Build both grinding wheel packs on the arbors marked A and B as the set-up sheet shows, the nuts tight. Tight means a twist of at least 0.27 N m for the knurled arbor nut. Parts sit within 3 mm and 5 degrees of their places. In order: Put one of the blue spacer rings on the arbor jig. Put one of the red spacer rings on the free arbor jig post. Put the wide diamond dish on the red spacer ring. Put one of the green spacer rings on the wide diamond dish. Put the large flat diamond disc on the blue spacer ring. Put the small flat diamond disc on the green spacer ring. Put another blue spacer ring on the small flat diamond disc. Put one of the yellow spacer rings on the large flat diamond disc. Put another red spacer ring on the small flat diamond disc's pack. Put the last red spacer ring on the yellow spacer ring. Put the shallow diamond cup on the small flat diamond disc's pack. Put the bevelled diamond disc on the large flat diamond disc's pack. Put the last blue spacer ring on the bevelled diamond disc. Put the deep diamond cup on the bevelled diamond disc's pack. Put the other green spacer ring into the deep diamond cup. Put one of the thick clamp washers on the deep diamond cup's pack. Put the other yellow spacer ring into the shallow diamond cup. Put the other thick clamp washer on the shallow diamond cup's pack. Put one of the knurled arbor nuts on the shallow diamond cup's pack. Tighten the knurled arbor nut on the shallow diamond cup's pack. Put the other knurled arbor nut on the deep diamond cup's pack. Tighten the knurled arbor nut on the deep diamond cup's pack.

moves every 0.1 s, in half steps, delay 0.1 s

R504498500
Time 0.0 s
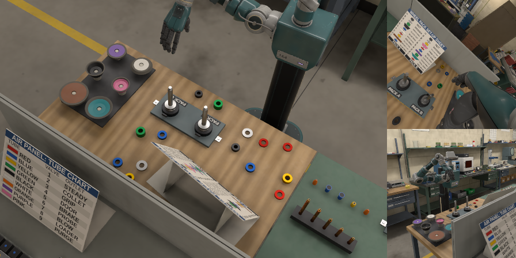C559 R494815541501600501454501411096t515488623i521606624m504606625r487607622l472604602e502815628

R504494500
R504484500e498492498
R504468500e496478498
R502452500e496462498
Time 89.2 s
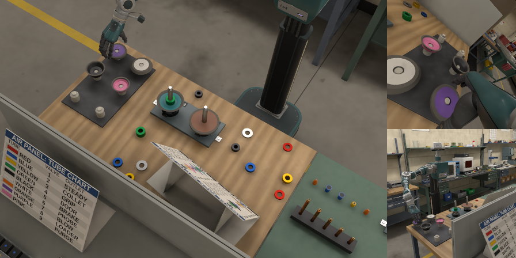C559 R423896598500600500442500418096t515486622i521603625m504608625r488608621l472606601e498812660

R504512500
hold
hold
hold
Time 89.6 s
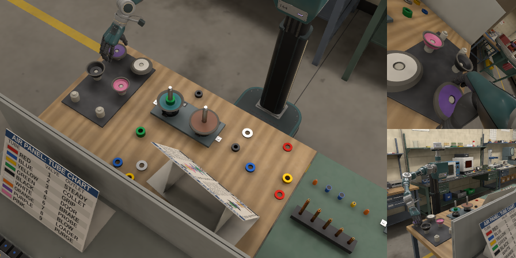C559 R423899598500600500442500419096t515486622i521603625m504608625r488608621l472606601e498814658

Rt500505502i500496501m500494501r500494501l500495503
hold
Ri501500500
Rt500503501i501505499m500495500r500496500l501496502
Rt500499500r500496500l501496502
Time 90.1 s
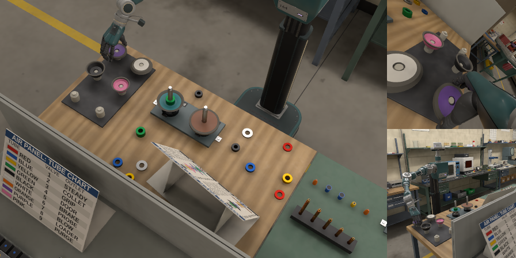C559 R423899598500600500442500419096t515490624i521599626m504602626r488603622l472601604e498814658

Ri500504499m500496500r500496500
Rm500495500r500496500l500497501
Rm500495500r500496500l500496502
Rt500498500m500495500r500496500l500498501
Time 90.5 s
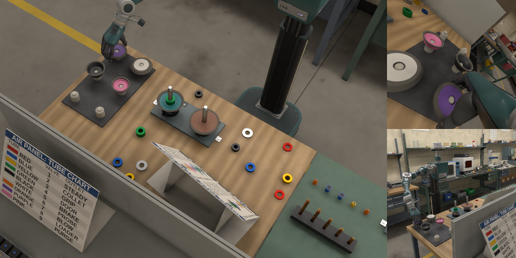C559 R423899598500600500442500419096t515489623i521603625m504596625r488597622l473596606e498814658

Rm500495500r500496500l500497501
Rt500501500i500499500m500499500r500499500l500501500
Rt500506502i500497501m500499500
Rt500510503i500496501m500498500
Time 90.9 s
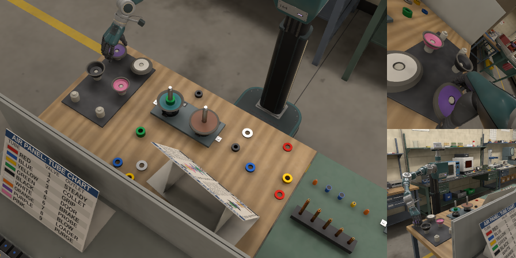C559 R423899598500600500442500419093t515489623i521601626m504594625r488594622l472594607e498814658

hold
Rt500509502i500496501m500495500r500497500l500497501
Rm500494500
Rm500493500
hold
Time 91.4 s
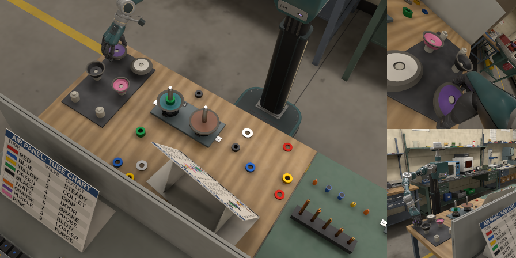C559 R423899598500600500442500419087t516494625i521598627m504594626r488592622l472593608e498814658

hold
Rt499513502i500495500m501492499
Rt499515503i500494501
Rt499515502i500494500m500491499
Rt499515503m500490500r500499500
R504494500
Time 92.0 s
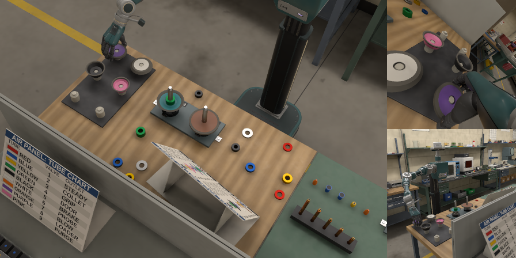C559 R423899598500600500442500419085t515495625i521595627m504594625r488591622l472592608e498814658

R504492500
R504486500
R506478498
R512466490
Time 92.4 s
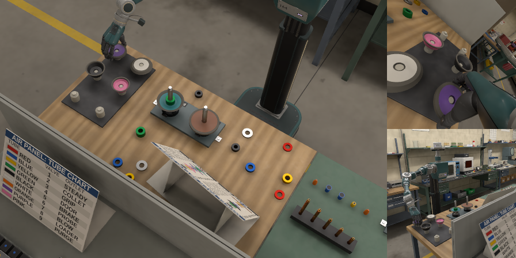C559 R423898598500600500442500418086t515494625i521595626m504595625r488591622l472592608e498814659

R525458479
R545450453
R566450434
R579452420
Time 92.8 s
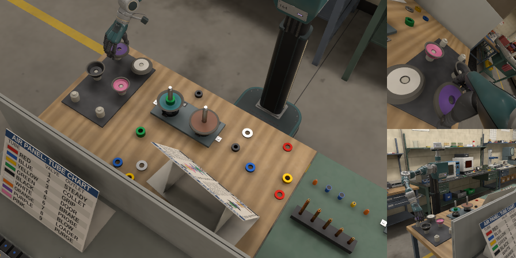C559 R429890592500600500442500418086t515494625i521595626m504595625r488591622l472592608e499810662

R579454420
R579454418
R579452418498502500500
R581452418e491492480
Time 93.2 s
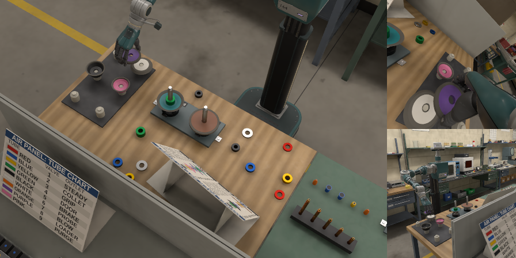C559 R444881575500600500442500418086t515494625i521595626m504595626r488591622l472592608e499808663

R581452418e489492472
R579452418e487494466
R579454418
R579454420
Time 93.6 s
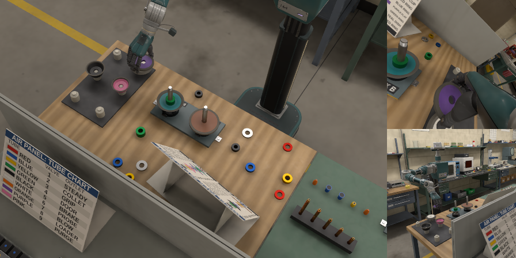C559 R459872559500600499442500419086t515494625i521595626m504595626r488591622l472592608e497806658

R581452418
R581452418
R579454418
R574466424e490496432
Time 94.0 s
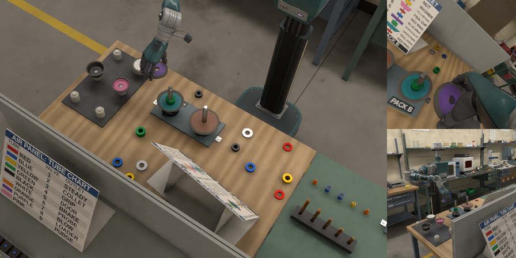C559 R475864543500600500442500419086t515494625i521595626m504595625r488591622l472592608e494806647

R568480432e492494434
R547508455
R523528481
R504524498
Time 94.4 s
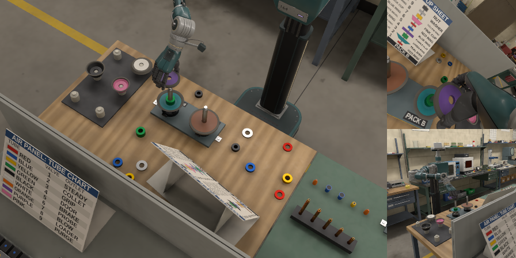C559 R486862531500600500442500419086t515494625i521595626m504595626r488591622l472592608e492806635

hold
Rt499514502i499495501
hold
hold
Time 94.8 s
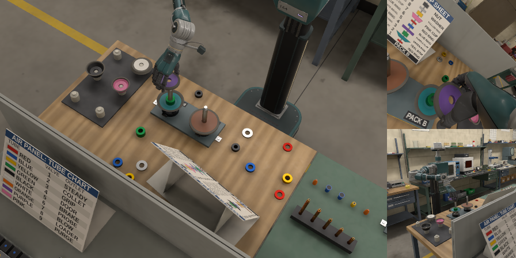C559 R485865531500600500442500419085t515495625i521595626m504595626r488591622l472592608e492807634

R508502486502500502500
R513506474504500502500
R515510468504500502500
R511512476504500502500
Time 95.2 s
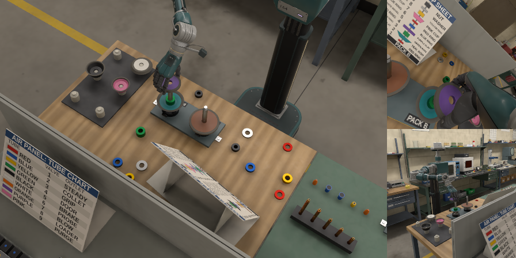C559 R487866528500600501442501419084t515495625i521595626m504594626r488591622l472592608e492808631

R506516490
R504518498
R502520502
R502520500
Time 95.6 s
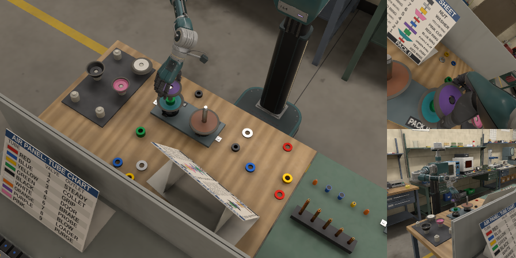C559 R487869525499600503442502419084t515495625i521595626m504594626r488591622l472592608e493809627

R502518500498500498500
R504518500496500494500
R502520502490500488500
R502524502487500482500t501512502i500495501m501489499r500498500
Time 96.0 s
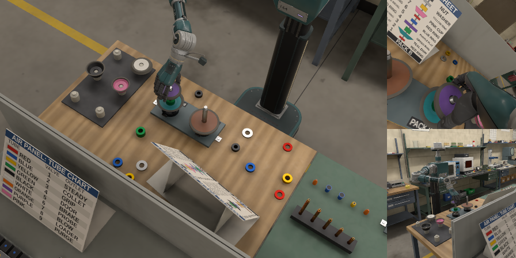C559 R487874526502600501442502419084t514495625i521595626m503594626r488591622l472592608e493811627

R500530504481500473500
R500534504479500471500
R500534504479502471500
R502532504481502473500e503512518
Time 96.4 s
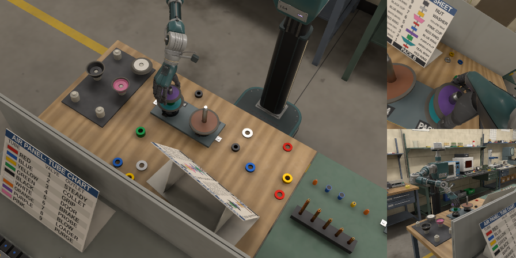C559 R487880526519597488442502418084t515495625i521595627m503593625r487590622l472592608e493814632

R502528504487500480500
R500524502490500488500
R502520502i499494501m501492500r500499500
R502512502
